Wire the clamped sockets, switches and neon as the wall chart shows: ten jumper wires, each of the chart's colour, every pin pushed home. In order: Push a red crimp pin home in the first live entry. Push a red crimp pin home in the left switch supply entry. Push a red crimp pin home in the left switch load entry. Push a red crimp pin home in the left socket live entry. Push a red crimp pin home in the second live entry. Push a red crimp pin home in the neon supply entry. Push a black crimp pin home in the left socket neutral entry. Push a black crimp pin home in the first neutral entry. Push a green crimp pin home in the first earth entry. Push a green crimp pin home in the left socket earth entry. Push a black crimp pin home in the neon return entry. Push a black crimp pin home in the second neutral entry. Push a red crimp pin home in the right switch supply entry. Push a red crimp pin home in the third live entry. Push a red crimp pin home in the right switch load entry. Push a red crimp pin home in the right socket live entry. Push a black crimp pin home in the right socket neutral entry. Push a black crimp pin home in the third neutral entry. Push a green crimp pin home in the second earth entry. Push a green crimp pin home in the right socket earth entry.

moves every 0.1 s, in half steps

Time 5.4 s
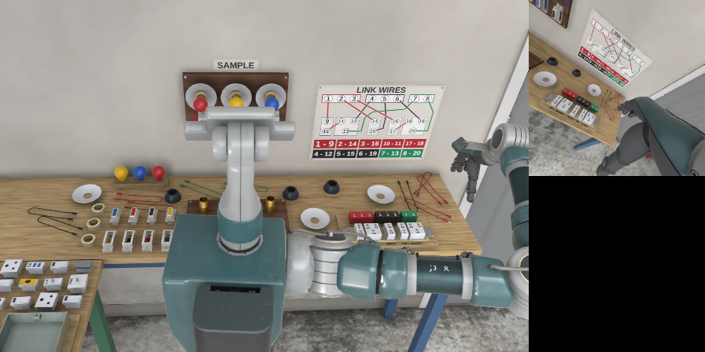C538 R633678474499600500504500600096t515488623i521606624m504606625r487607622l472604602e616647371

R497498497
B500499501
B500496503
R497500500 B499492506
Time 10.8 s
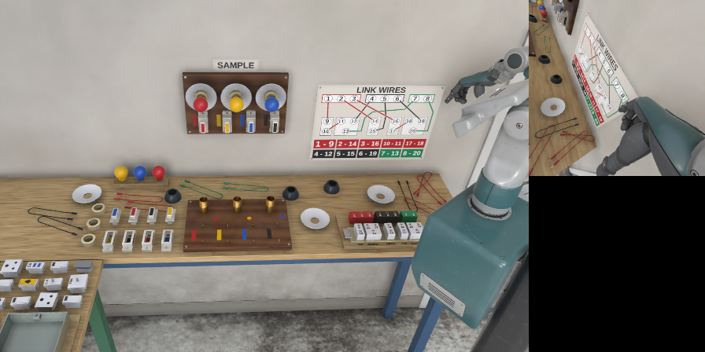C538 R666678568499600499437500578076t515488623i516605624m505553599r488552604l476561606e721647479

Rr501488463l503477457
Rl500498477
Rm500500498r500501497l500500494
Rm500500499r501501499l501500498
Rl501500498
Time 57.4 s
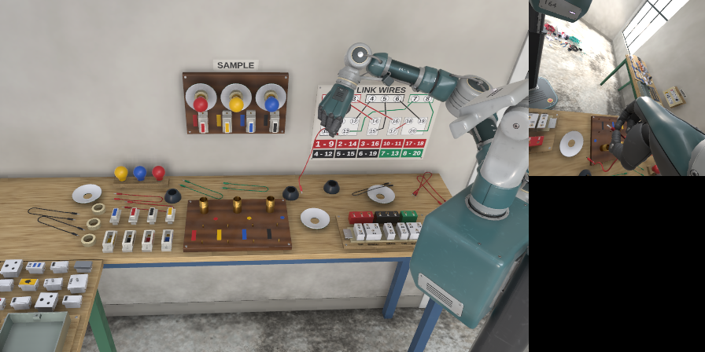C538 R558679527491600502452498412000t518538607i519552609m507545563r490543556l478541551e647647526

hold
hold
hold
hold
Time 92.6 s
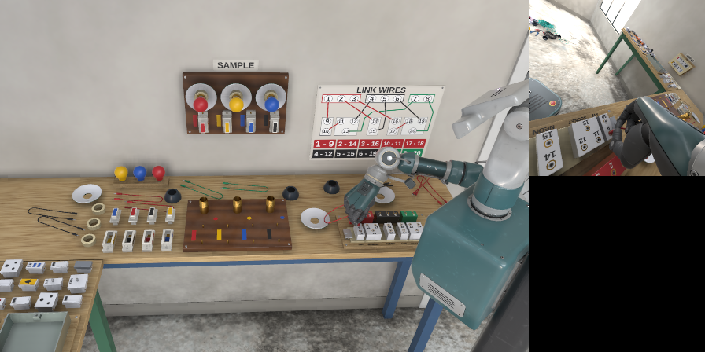C538 R584750510495600496427494432000t518541604i519552606m507544566r490540559l479540554e680705508

Rm500500497l500501498
Rm500501498l500501498
Rm500501498r500501499
Rl500501499
R503520500r500501499
R503522500r499501499
Rr499501499
R503524500r500501499
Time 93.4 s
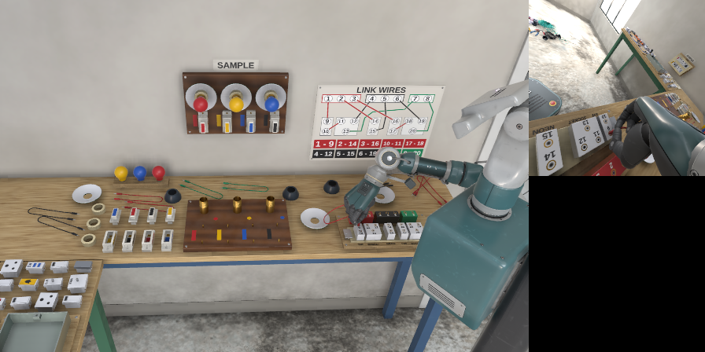C538 R584750510495600496427494432000t518541604i519552606m507545563r490542556l478542551e680705508

hold
Rt504524483r500501500
hold
R503516500
R503506500
R503498500
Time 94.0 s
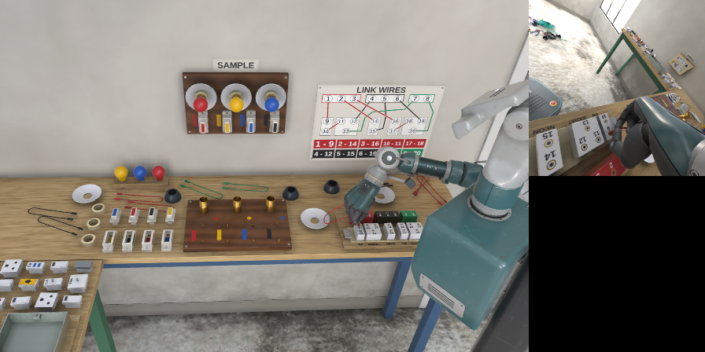C538 R584750510496600496427494432000t518541604i519552606m507545563r490543556l478542551e680704508

R501494499t504524482
R501492499i506476480
Rt504525480i506476479
hold
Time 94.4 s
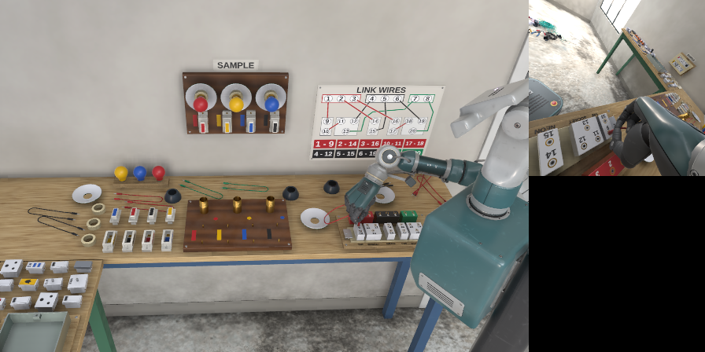C538 R585749510496600496427494432000t518541606i519552608m507545563r490543556l478542551e680704509

Ri506475478
hold
Rt504523482i506478481m500500501l500500501
Rt502511492i503489491m500499505r500498504
Rt500497499i500503498m500498508r500497508l500499504
Rt500491501i499509500m499500506r500498505l501498505
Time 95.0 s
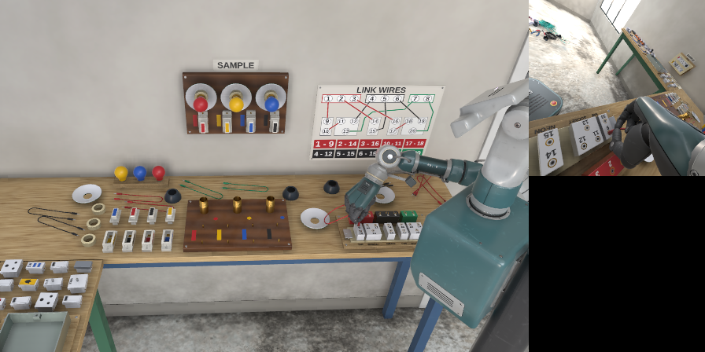C538 R585749510496600496427494432000t518541606i519553608m507543567r490541560l478541553e680704509

Rt500491501i499510500m500500504r500500503
Ri499508500m500500502r500500502
Rt500498500i500502500m500500502l500500502
Ri500499500m500500503r500500502
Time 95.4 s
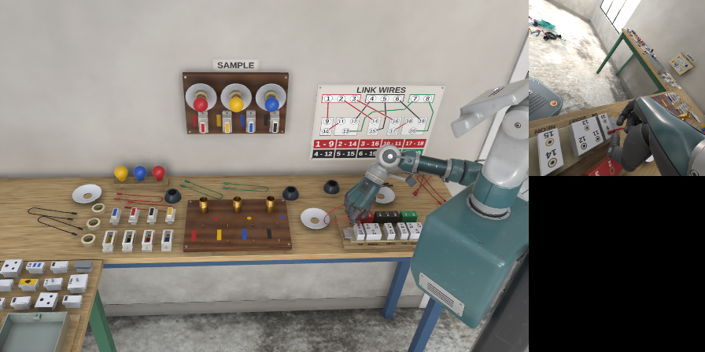C538 R585749510496600496427494432006t518532606i518563608m506543572r490540564l478540557e680704509

R503488497r500500502l500500502
R508468500501502501500
R526448511503504503500
R550440524504506504500
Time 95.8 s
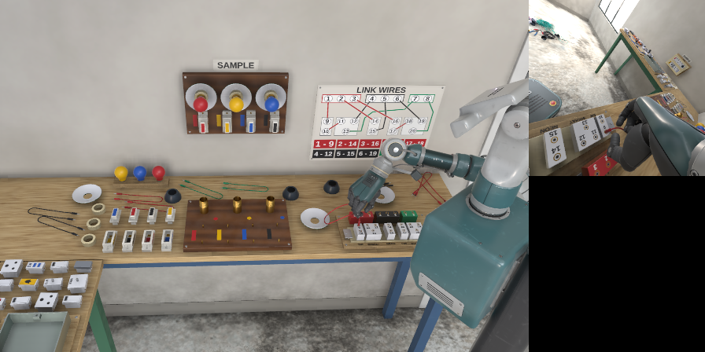C538 R588741512495600498426494433005t518533606i518562608m507543574r490540566l478540559e683700509

R572442535506508506500l501499501
R591450545506510508500
R604462552506510508500
R609472554507512507500
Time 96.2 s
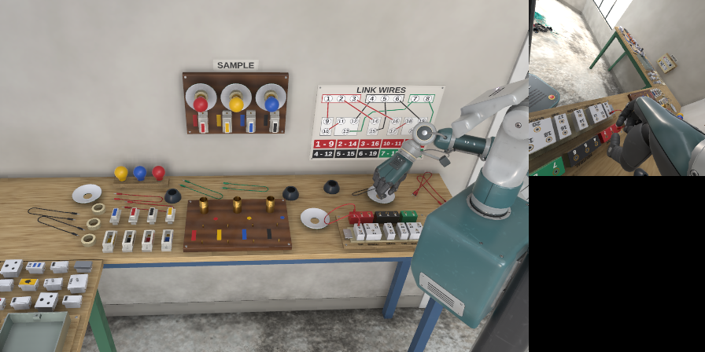C538 R605732521489599502422493438005t518533606i518562608m507543574r490540566l479539560e701682504

R609484554509512508500
R608492556509512508500
R609498557510512507500
R611504559510514507500
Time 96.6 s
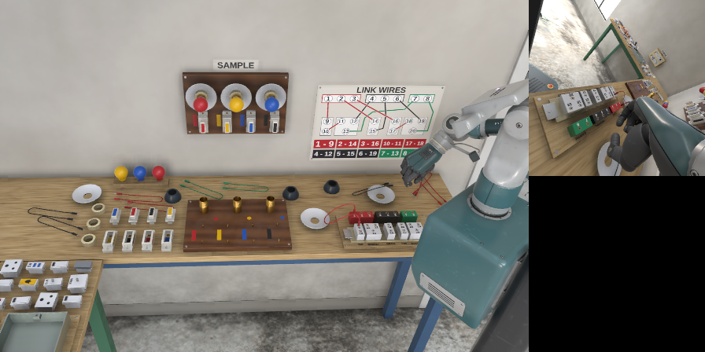C538 R631730536483598510416492446005t518533606i518562608m507543574r490540566l479539560e710651497

R612514557510514507500
R611526556510512507500
R604542552510510507500
R594558547509510506500
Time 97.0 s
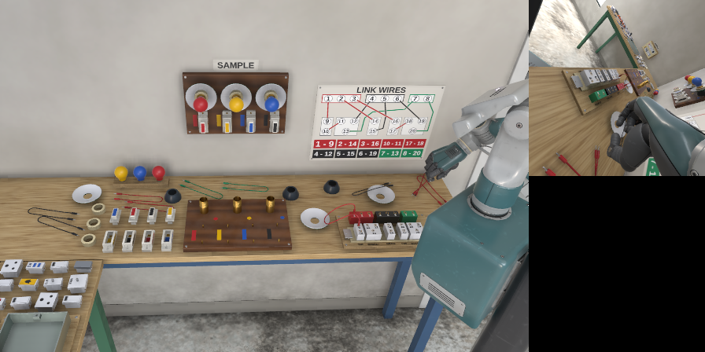C538 R651736547479596518413490453005t518533606i518562608m507543574r490540566l479539560e712645493

R581568540507510504500
R564568532507508504500
R544560521506506503500
R524546510
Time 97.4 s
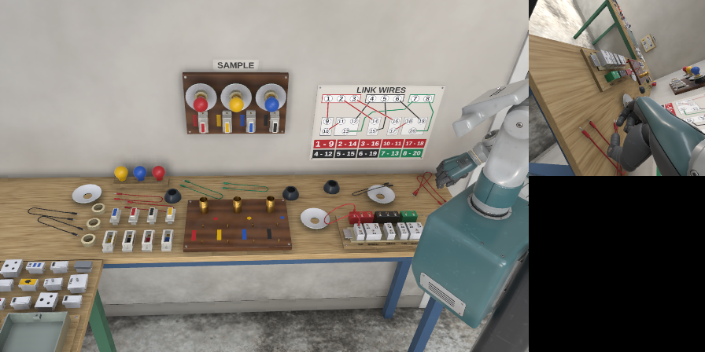C538 R666751555477594523410489458005t518533606i518562608m507543574r490540566l479539560e712654496

R511528503
R503512500
hold
hold
hold
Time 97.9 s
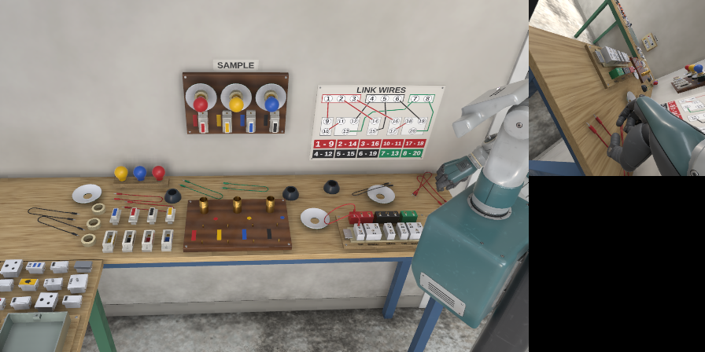C538 R667754555478595524410489458005t518533606i518562608m507543574r490540566l479539560e711657496

hold
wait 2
R501502496490500496500
R503508494480498492500
R507518493472496486500
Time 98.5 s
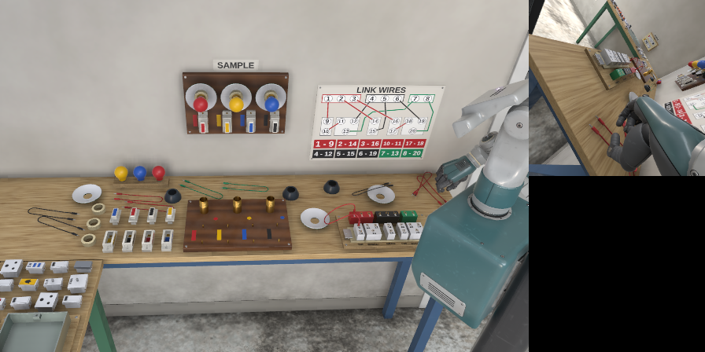C538 R668755555481597514410489458005t518533606i518562608m507543574r490540566l479539560e711660497

R510524493465496482500
R510528490460498480500
R510530490462498482500
R507528493470498487500
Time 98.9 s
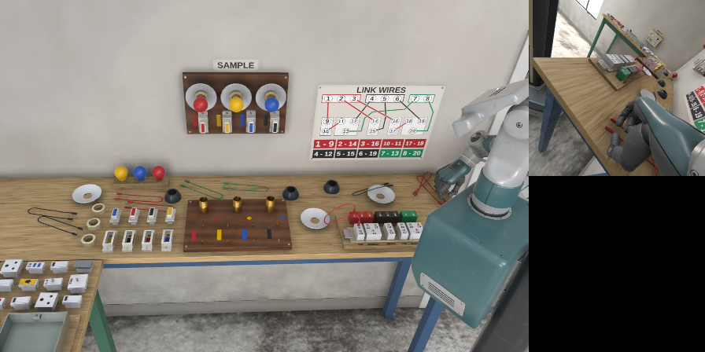C538 R671762552494599487410489459005t518533606i518562608m507543574r490540566l479539560e706675502

R504526493480498492500
R503518494490498493500
R500512494
hold
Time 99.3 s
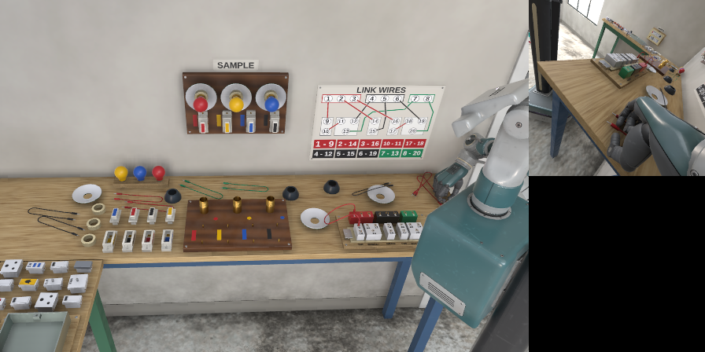C538 R671765552498598480409489459005t518533606i518562608m507543574r490540566l479539560e701682504

R499502496500500500500
Rt500500501
hold
Rt499500501
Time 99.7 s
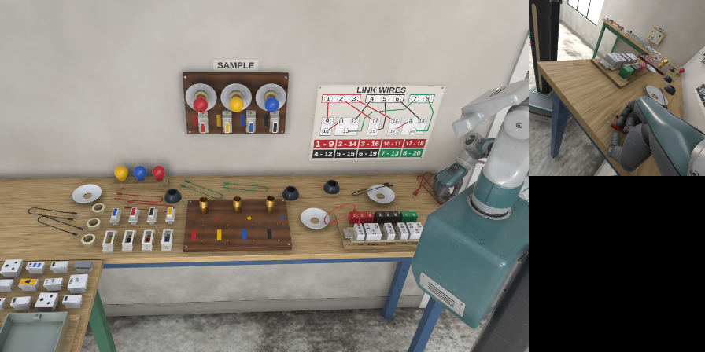C538 R671765552498598480409489459004t518533606i518562608m507543574r490540566l479539560e701682504

Rt499502501i500497500
R497500494t500504501i501495500
R496498496
R496498496i500495500
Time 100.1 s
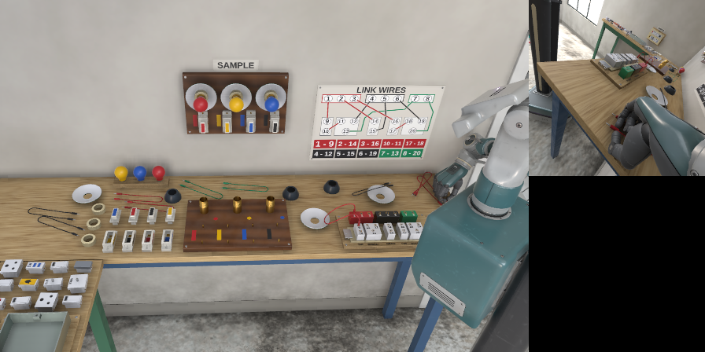C538 R671765552498598480409489459000t518537607i519557608m507543574r490540566l479539560e701682504

Rt500501500i500495500
Rt499501500i500495500
Rt500502500i500500501
R499500496t501508494i502492494m500500499r500500499l500500499
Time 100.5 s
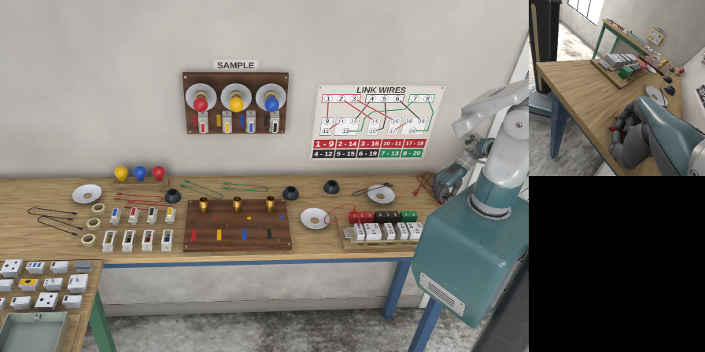C538 R671765551498598480409489459000t518537607i519554608m507543574r490540566l479539560e701682504

R499498496t503518487i504483487m500500497r500500497l500500497
R499494496t503518487i504482486
R499490496t503519487i504480485m500500497r500500497l501500497
R500480497t502520487m500500497r500500497l501501497
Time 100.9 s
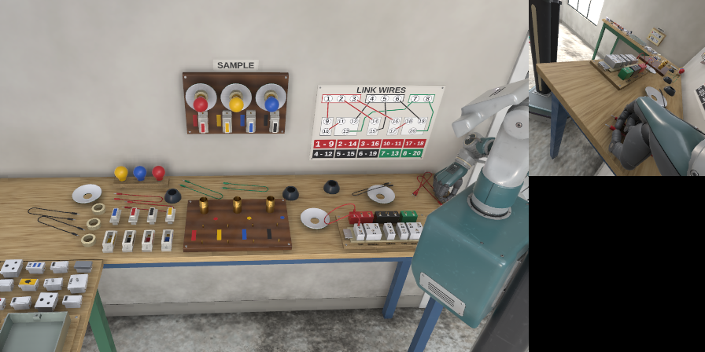C538 R671764551498598480410489459000t518538606i519553607m507543570r490540562l479539556e702681504

R500472497t502517490i504483489m500500497
R499470496t502513492i503487492m500500497r500500497l500500498
R499472496t502513493m500500497l500500498
R499482496m500500497r500501497l500500498
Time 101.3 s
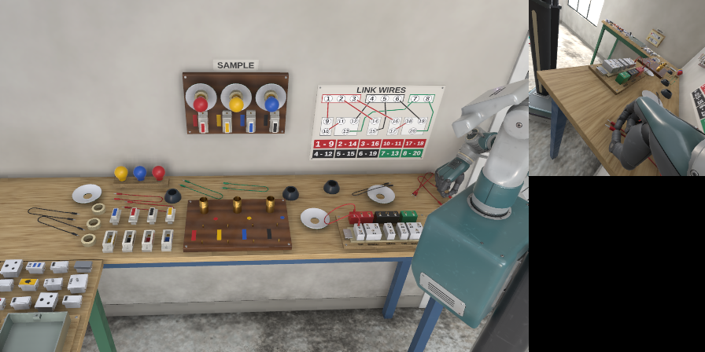C538 R671758551498598480410489459000t518538606i519552608m507544566r490540559l479540553e704677503

R500492497m500500497l500501498
hold
Rm500501498r500501498l500501499
hold
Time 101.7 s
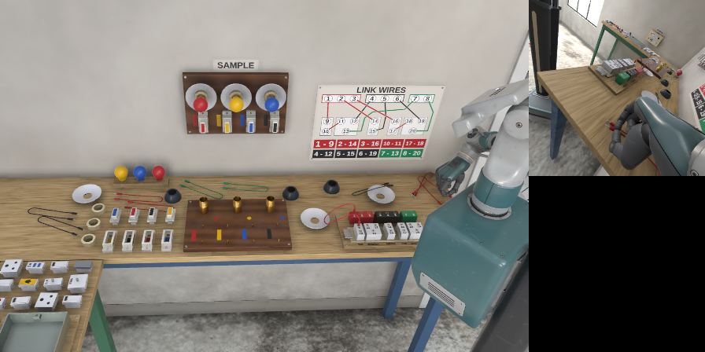C538 R671758551498598480410489459000t518538606i519552608m507544563r490541557l478541551e704677503

hold
Rr499502499l500501499
hold
hold
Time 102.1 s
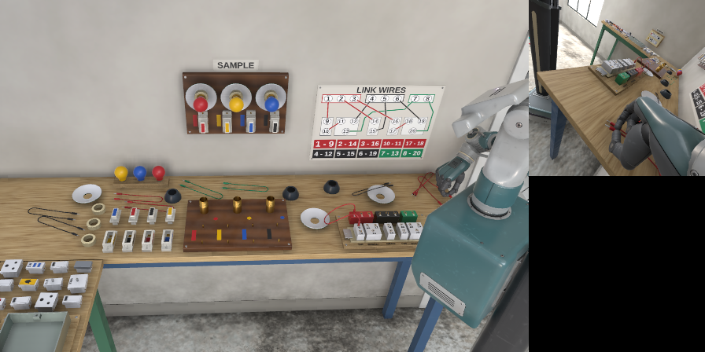C538 R671758551498598480410489459000t518538606i519552608m507545563r490543556l478542550e704677503

R500498494
hold
hold
R500498497
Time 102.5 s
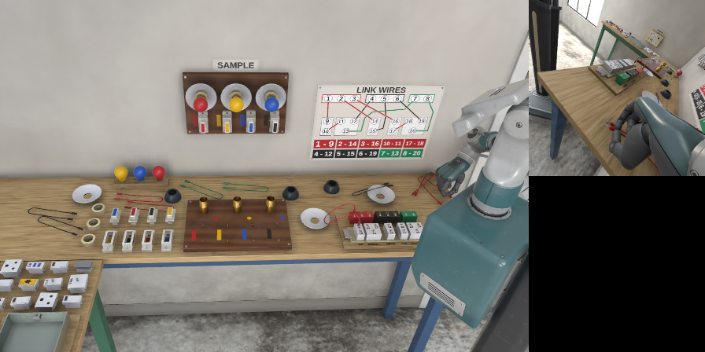C538 R671758551498598480409489459000t518538606i519552608m507545563r490543556l478542550e704677503

hold
hold
hold
hold
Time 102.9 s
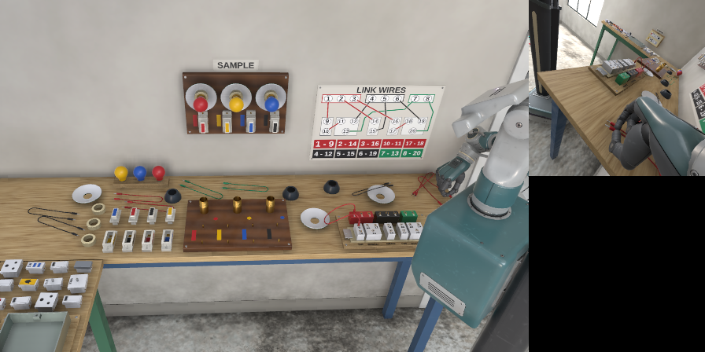C538 R671758551498598480410489459000t518538606i519552608m507545563r490543556l478542550e704677503

hold
hold
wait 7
R497478500503500500500
R493454504507500501500
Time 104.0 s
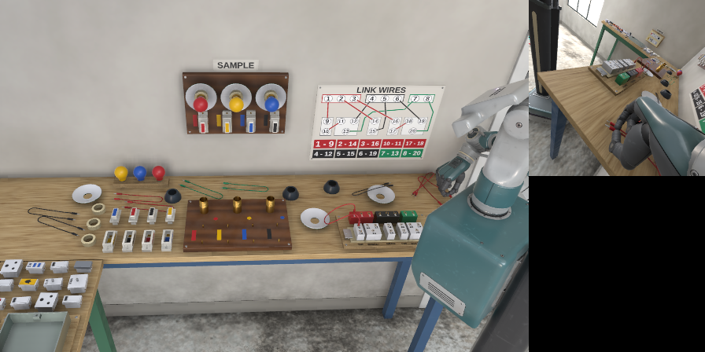C538 R671757551498598480410489459000t518538606i519552608m507545563r490543556l478542550e704676503

R486432514513502504500
R479420521517502506500
R473406530524502507500
R472400534528502508500
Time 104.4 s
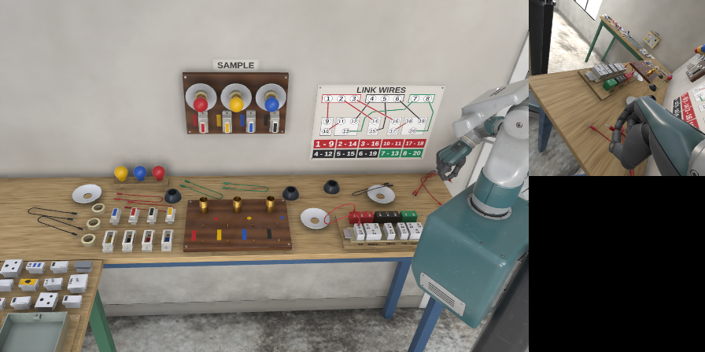C538 R666741557494600493409491459000t518538606i519552608m507545563r490543556l478542550e708666500

R473394533530502510500t502515491i503486490
R475392528530502510500
R479390524530502510500
R483390517530502510500t502513492i503487491e517464474
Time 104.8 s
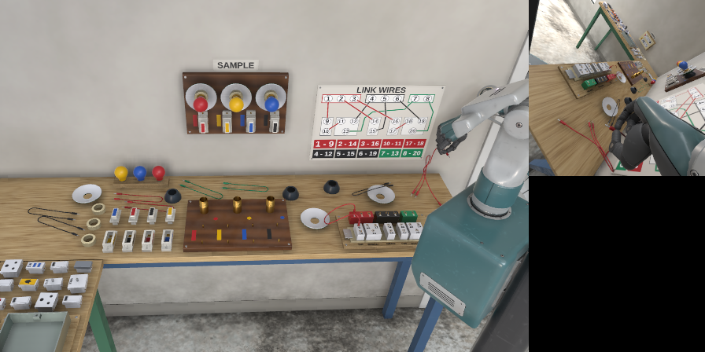C538 R662721564488599512409494458000t518538606i519552608m507545563r490543556l478542550e712655495

R489388509530502510500
R493386504528502508500
R496384501527500507500
R496388499526500508500
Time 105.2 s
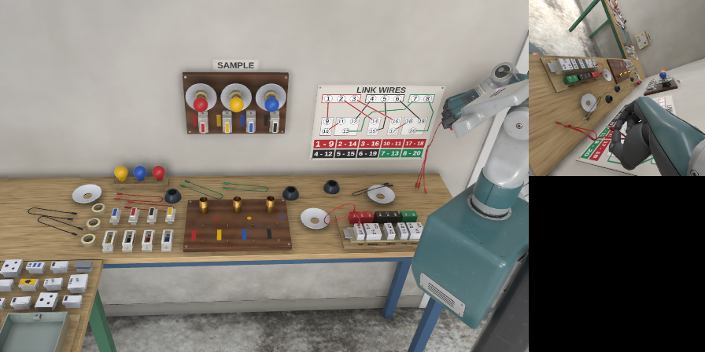C538 R659694568482592535409498458000t518538606i519552608m507545563r490543556l478542550e716646488

R497400497521500507500
R497416497516500504500t502516490i504484489
R499438499t502519488i504482487e501504499
R499458499504500501500m500501499
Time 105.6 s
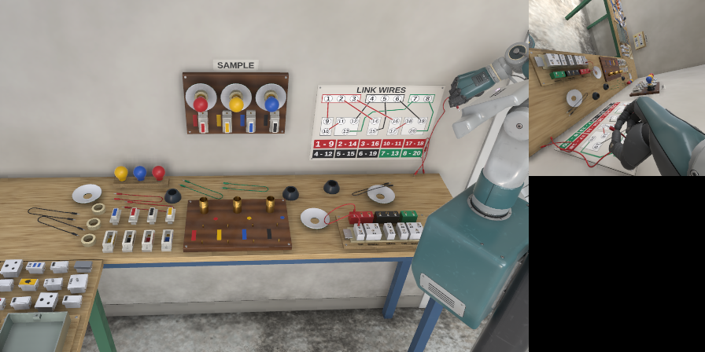C538 R659676568479587545409500458000t518538606i519552608m507545563r490543556l478542550e717643484

R499480499t502514491i503486490
Rt502514492i503487491
hold
hold
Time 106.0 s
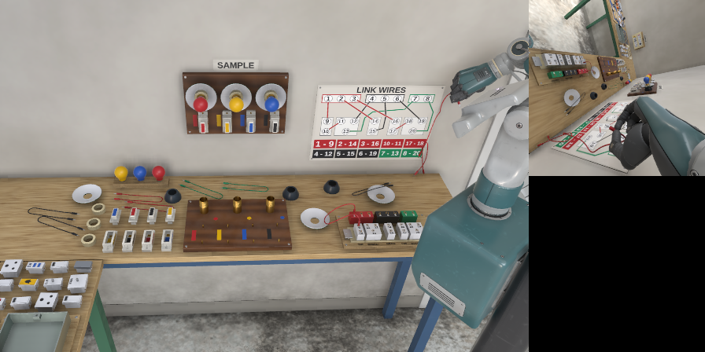C538 R659673569479586546409500458000t518538606i519552608m507545562r490543556l478542550e717643484

hold
hold
hold
hold
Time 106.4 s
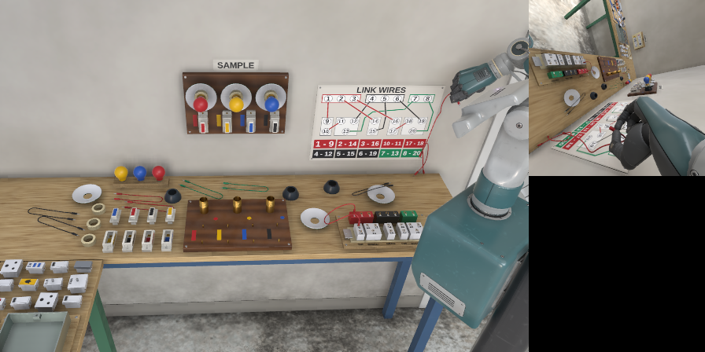C538 R659673569479586546409500458000t518538606i519552608m507545562r490543556l478542550e717643484

hold
hold
hold
hold
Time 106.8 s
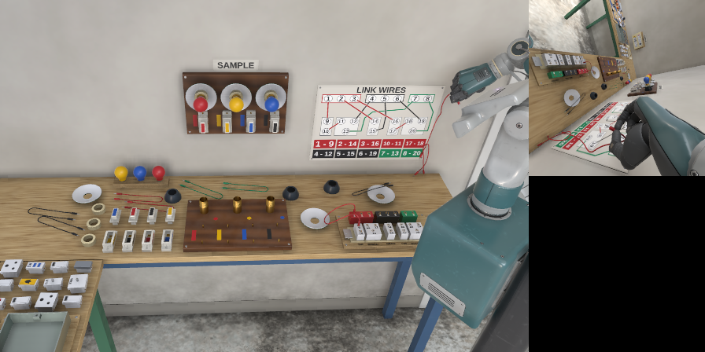C538 R659673569479586546409500458000t518538606i519552608m507545562r490543556l478542550e717643484

hold
hold
hold
hold
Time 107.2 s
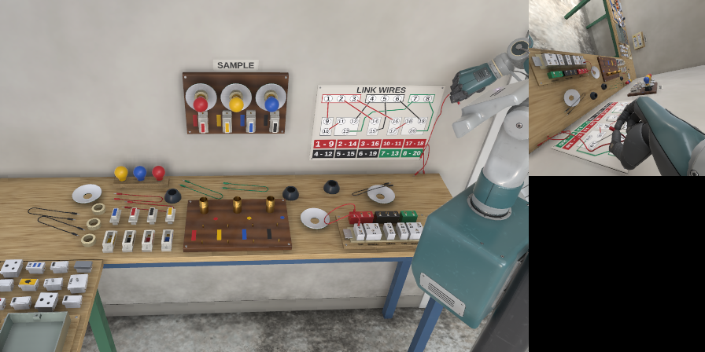C538 R659673569479586546409500458000t518538606i519552608m507545562r490543556l478542550e717643484

hold
hold
hold
hold
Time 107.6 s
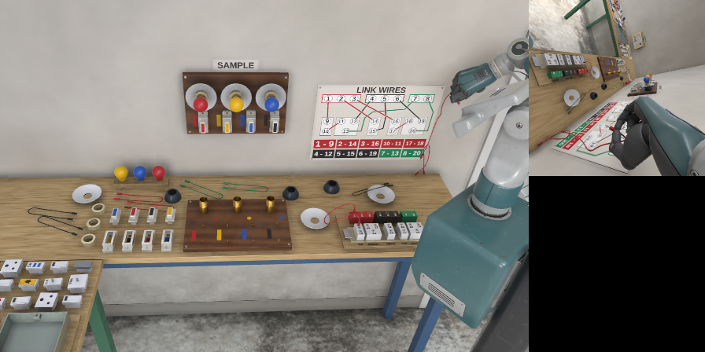C538 R659673569479586546409500458000t518538606i519552608m507545562r490543556l478542550e717643484

hold
hold
hold
hold
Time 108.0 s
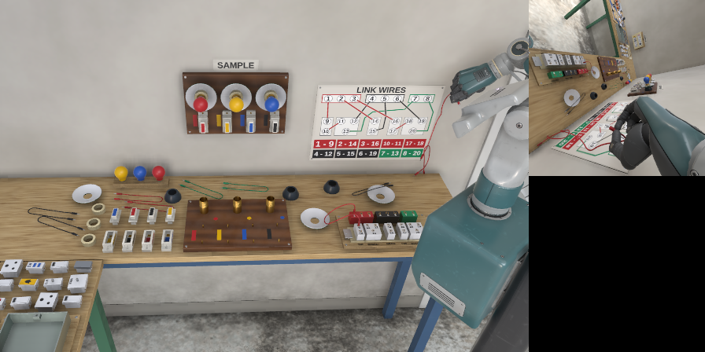C538 R659673569479586546409500458000t518538606i519552608m507545562r490543556l478542550e717643484

hold
hold
hold
hold
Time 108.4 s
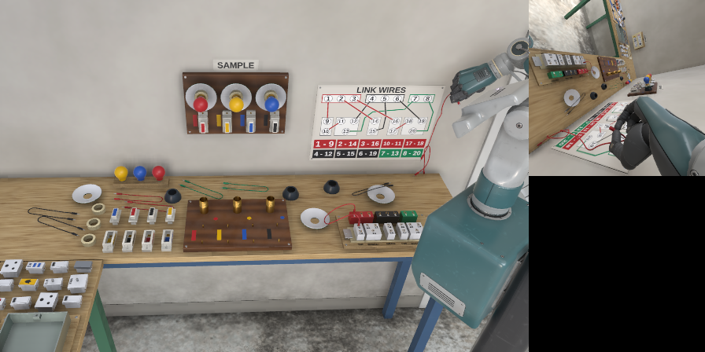C538 R659673569479586546409500458000t518538606i519552608m507545562r490543556l478542550e717643484

hold
hold
hold
hold
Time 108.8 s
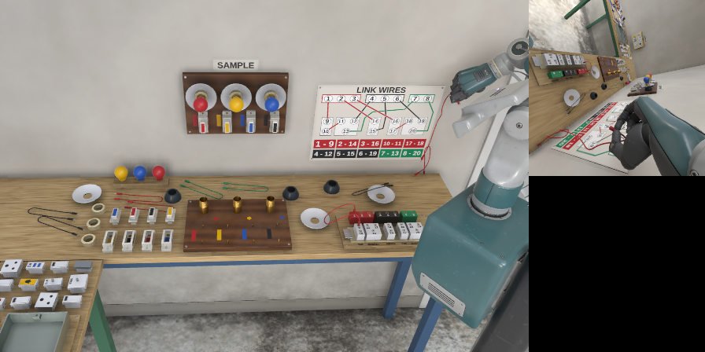C538 R659673569479586546409500458000t518538606i519552608m507545562r490543556l478542550e717643484

hold
hold
hold
hold
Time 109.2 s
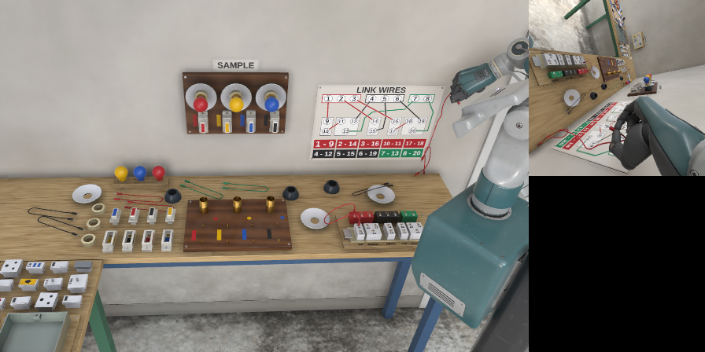C538 R659673569479586546409500458000t518538606i519552608m507545562r490543556l478542550e717643484

hold
hold
hold
hold
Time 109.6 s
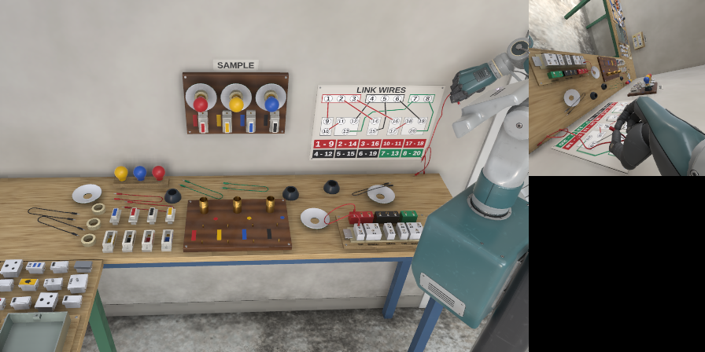C538 R659673569479586546409500458000t518538606i519552608m507545562r490543556l478542550e717643484

hold
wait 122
R500500486499500499500
R504504473
R505506460496500499500
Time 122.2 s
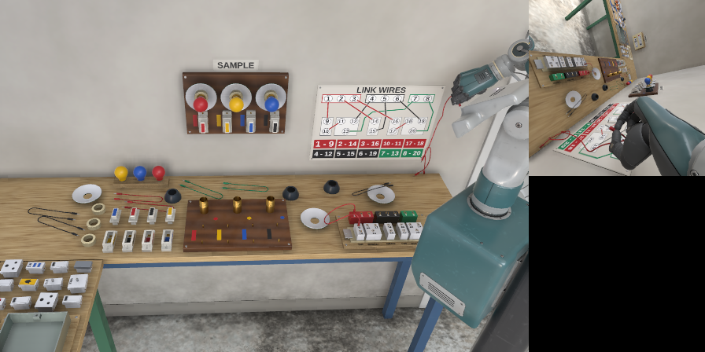C538 R659674566480587545409500458000t518538606i519552608m507545562r490543556l478542550e718642482

R508508452494500497500
R510508445494500497500
R511508441493500499500
R511504438491500497500
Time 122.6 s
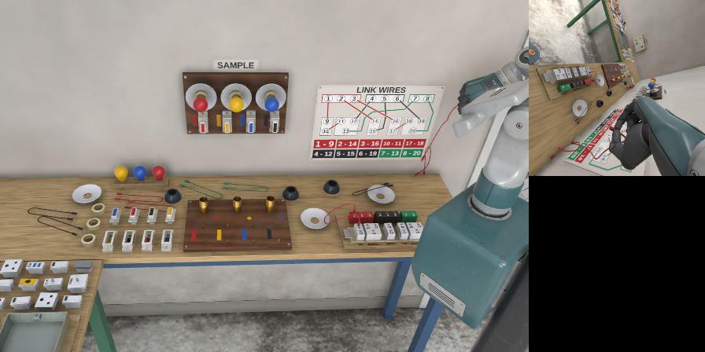C538 R661676556481589541409500459000t518538606i519552608m507545562r490543556l478542550e721637473

R509502436493500496500
R508500438493500496500
R509498439491500497500
R509496439491500497500
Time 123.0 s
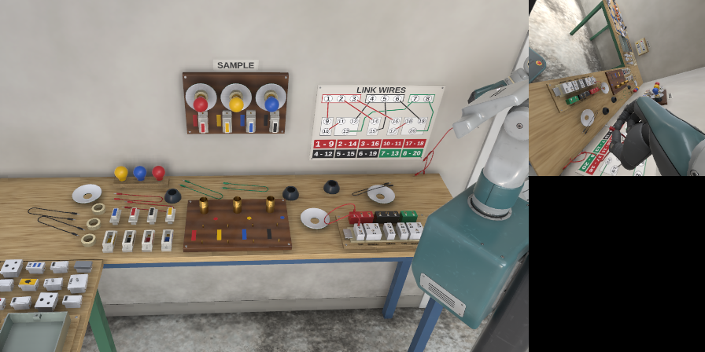C538 R664676541483592536409500459000t518538606i519552608m507545562r490543556l478542550e722632463

R509494439493500496500
R508494446494498497500
R505492455494498497500
R504494467496500499500
